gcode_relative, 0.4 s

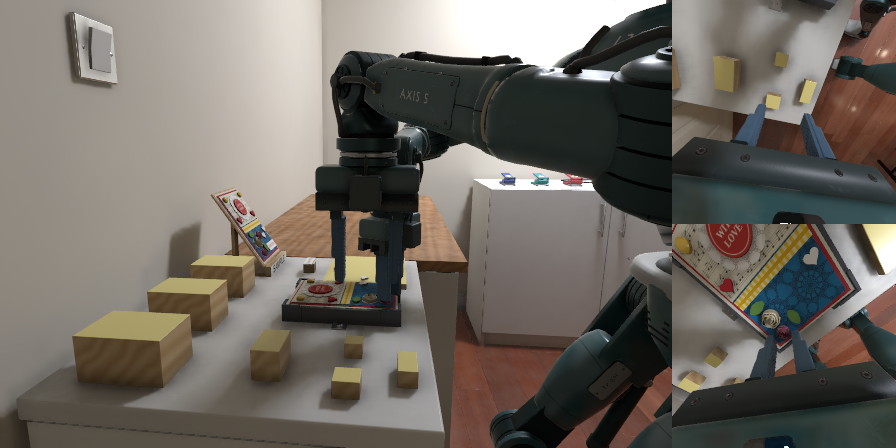R 421 30 51, 0 -1 -100, -51 -86 1, 22. L 449 213 138, 0 0 -100, -100 1 0, 50. Base. Camera 426 710 291, 11 -97 -19, -99 -12 0

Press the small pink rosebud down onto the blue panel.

T1 G91 G1 X0.1 Y0.1 Z1.0 A0.0 B0.0 C0.0 S7.2
